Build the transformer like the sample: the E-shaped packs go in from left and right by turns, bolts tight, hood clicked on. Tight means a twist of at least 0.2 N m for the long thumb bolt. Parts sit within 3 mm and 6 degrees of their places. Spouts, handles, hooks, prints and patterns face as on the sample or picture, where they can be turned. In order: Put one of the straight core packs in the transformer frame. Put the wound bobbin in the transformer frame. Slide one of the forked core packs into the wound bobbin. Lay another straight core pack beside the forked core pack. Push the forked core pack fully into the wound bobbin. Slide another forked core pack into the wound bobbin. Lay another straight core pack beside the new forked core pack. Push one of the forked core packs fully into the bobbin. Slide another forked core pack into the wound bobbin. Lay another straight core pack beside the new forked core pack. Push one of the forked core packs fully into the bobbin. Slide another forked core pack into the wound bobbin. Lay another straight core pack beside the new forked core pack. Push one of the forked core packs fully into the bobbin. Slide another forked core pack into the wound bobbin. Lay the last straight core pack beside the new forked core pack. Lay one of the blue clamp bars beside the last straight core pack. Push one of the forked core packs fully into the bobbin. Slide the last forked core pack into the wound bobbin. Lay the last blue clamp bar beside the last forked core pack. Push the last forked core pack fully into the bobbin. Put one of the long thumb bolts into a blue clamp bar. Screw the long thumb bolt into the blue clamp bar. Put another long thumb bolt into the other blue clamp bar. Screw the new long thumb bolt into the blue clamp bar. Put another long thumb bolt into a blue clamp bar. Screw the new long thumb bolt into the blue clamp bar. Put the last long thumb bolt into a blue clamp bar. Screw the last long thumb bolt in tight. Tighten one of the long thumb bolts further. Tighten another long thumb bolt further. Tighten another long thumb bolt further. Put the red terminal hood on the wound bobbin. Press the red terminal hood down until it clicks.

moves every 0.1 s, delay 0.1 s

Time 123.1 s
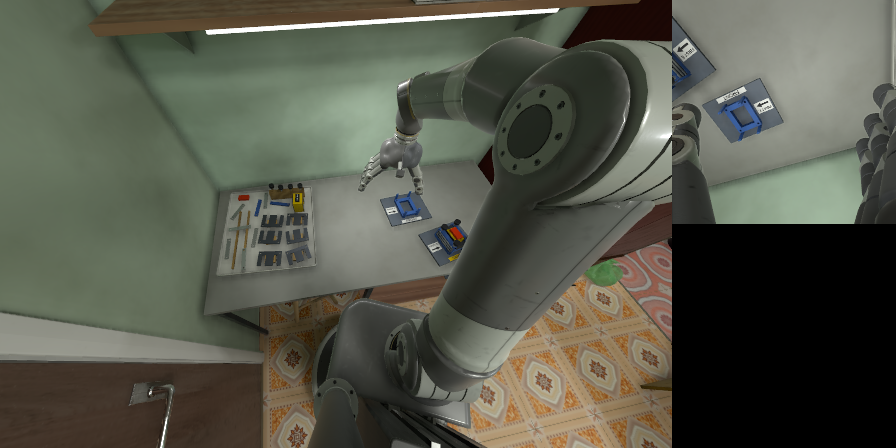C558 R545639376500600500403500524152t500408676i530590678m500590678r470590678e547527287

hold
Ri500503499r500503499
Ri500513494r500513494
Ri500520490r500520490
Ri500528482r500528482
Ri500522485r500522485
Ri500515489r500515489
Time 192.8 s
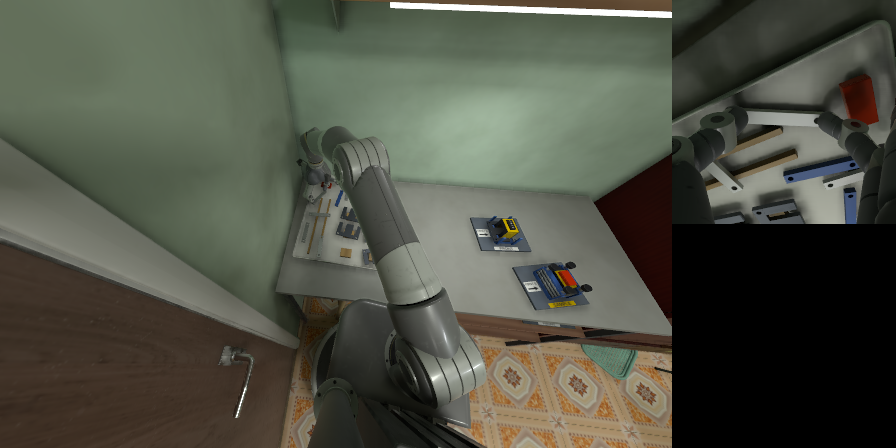C558 R480701420500600500562500578067t500453676i530608671m500543678r470606671e512584339

hold
Ri500497502m500472493
R500498500
R500494500t500519497i500496502r500498501
R500487500i500499500
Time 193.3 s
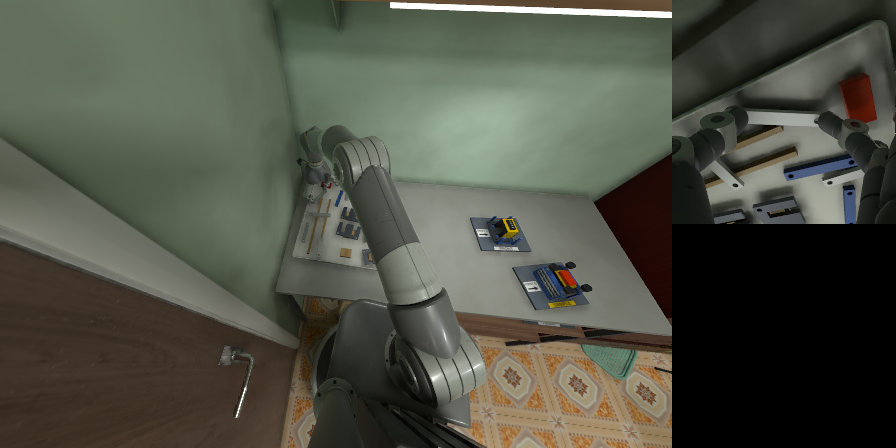C558 R480701420500600500562500578067t500453676i530606672m500544678r470599675e512584339

R502475499e506485496
R505465498i500497501
R512463497500499500500i500495502r500499500
R519467494499498500500i500494503
R530476492499497500500i500494503r500499500
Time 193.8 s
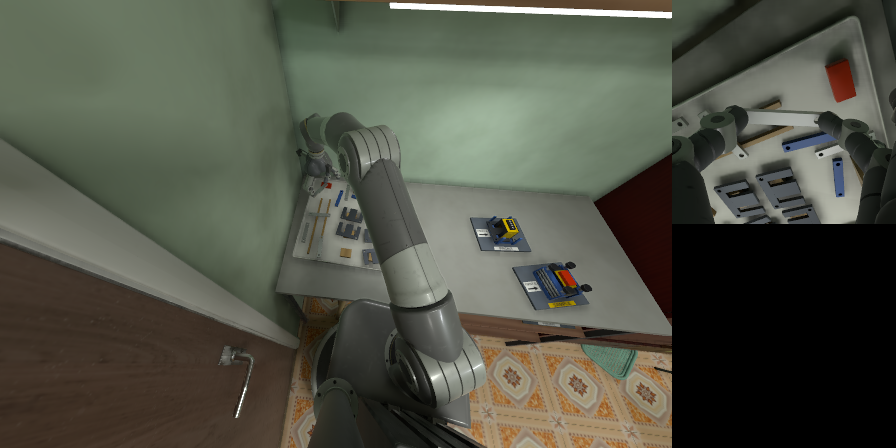C558 R483686419500600501562500579067t500453676i530601673m500544678r470597676e516574336

R540484490500496500500i500495502r500498501
R551492486500495500500
R558497484499494499500
R561499483499493499500
R561499483499494500500
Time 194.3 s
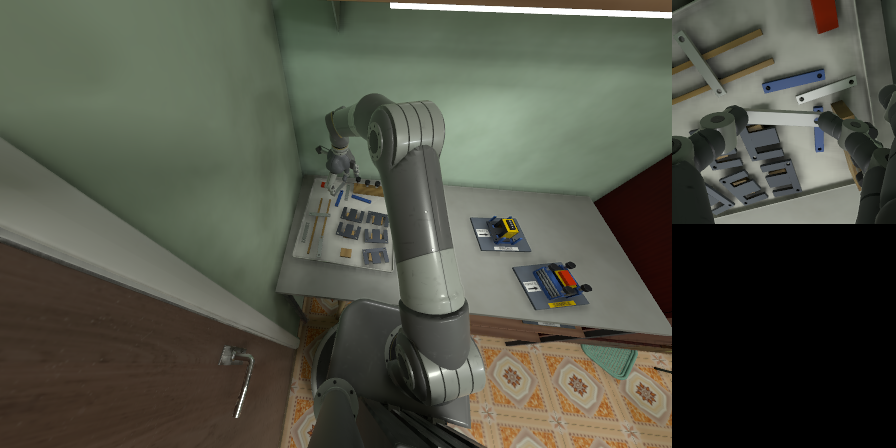C558 R507679413500600500555500584067t500453676i530594676m500544678r470595677e529559330

R562499483499494500500
R562500483500494500500m500473494
R562500483500494500500t500521496m500470493
R562499483499494499500t500526494m500463489
R561499483499494499500t500529493m500458487
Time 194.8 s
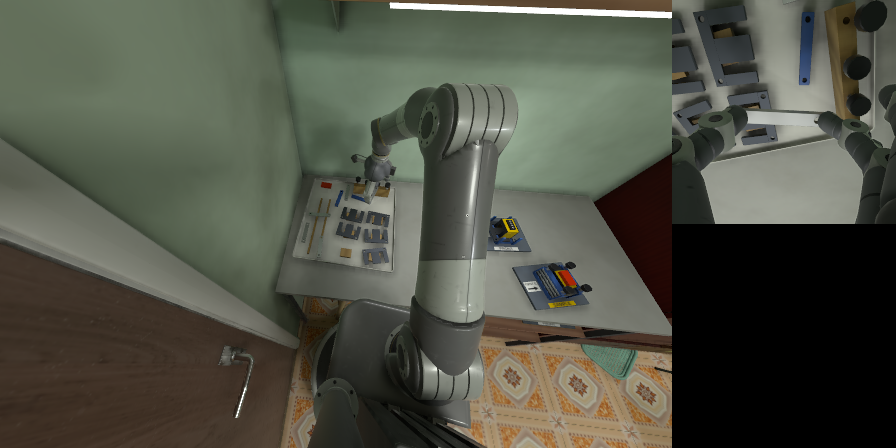C558 R541679403500600500544500590068t500453676i530594676m500544678r470595677e547550324

R561500483500494500500t500531492m500456485
R562500483500494500500m500455485
R562499483499494500500
R561500483499494499500
R562500484500494499500
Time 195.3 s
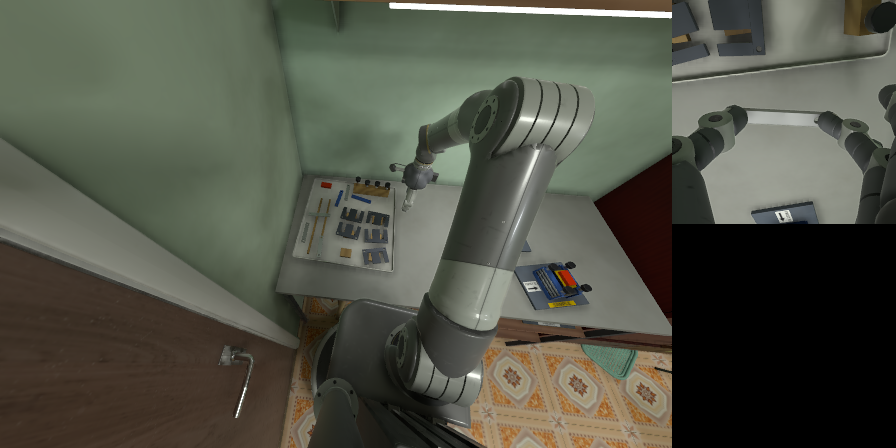C558 R576678393500600500532500595068t500453676i530594676m500543678r470595677e563547318

R562500483500494500500
R562500483500494500500
R561500483500494499500t500531492m500457486
R561499483500494499500e532507489
R561499484500494500500e533509489
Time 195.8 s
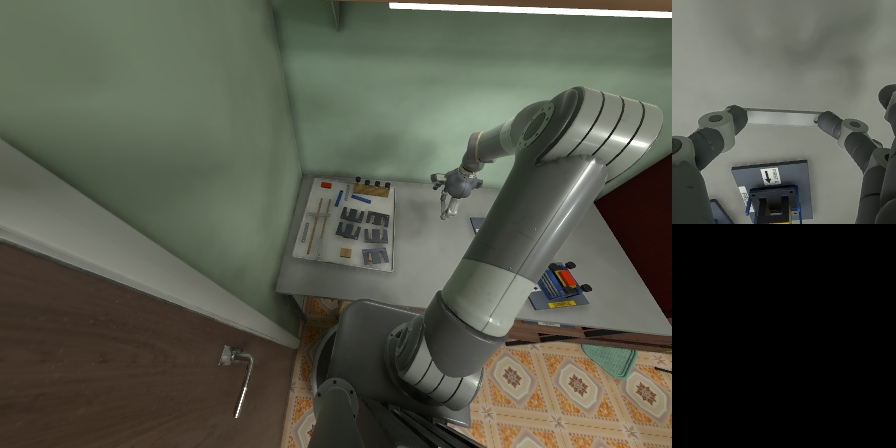C558 R610679384500600500521500598068t500453676i530594676m500543678r470595677e578549313

R562500483500494500500
R561500483500494500500
R558500484500494499500
R552500486500495499500
R542501489500496500500
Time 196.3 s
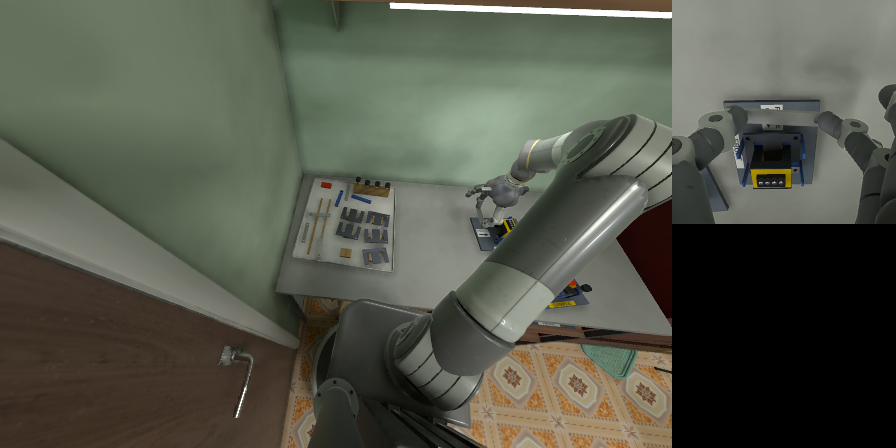C558 R644679374500600500508500600068t500453676i530594676m500543678r470595677e596555307

R530506492500497500500
R519510495500498499500t500530492m500458486
R510512497
R503512499
R500507500
